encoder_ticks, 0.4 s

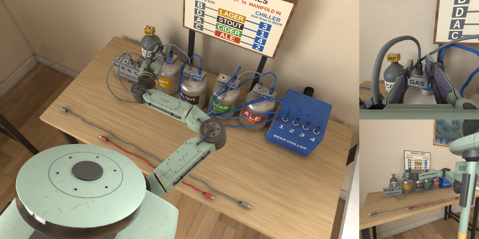R joints 30 101 -93 116 4 -77 -82, 855 247 1034, 99 16 6, 16 -99 1, 28. Torso joints 574. Base. Camera 65 -249 1950, 47 23 -85, 46 -89 1
2387,3203,990,3370,2091,1170,1115,28,574,0,0,2048

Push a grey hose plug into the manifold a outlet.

2462,3219,1107,3559,2280,1120,1081,28,574,0,0,2048
